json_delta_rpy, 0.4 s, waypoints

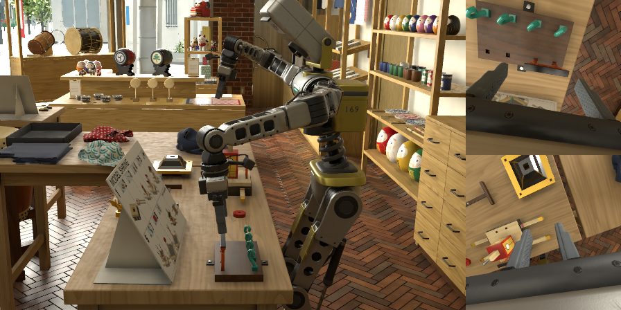R 380 -280 329, 26 -5 -97, -17 -98 0, 36. L 376 626 142, -14 1 -99, 4 100 0, 104. Base. Camera 401 1934 640, -4 -97 -24, -100 3 2

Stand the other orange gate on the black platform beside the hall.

{"right": {"position": {"x": 0.4, "y": -0.2, "z": 0.2}, "rotation": {"roll": 0.4, "pitch": 0.1, "yaw": -0.1}}, "left": {"position": {"x": 4.3, "y": 9.9, "z": -8.0}, "rotation": {"roll": 0.2, "pitch": -0.5, "yaw": 2.4}}, "base": {"forward": 0.7, "left": 0.0, "turn_left": 0.0}}
